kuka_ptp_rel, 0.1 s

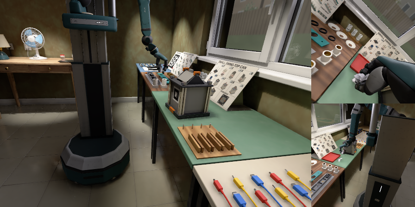R joints -86 63 109 -30 0, 85 518 883, 0 1 -100, 8 100 1, 11, tips 15 31 125, 24 58 125, 6 57 125. Torso joints 835. Base. Camera 1277 213 1095, -91 21 -36, 20 98 5

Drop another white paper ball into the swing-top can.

PTP_REL {A1 0.38, A2 -3.24, A3 1.67, A4 1.51, A5 0.77}
GRIP(9.0)
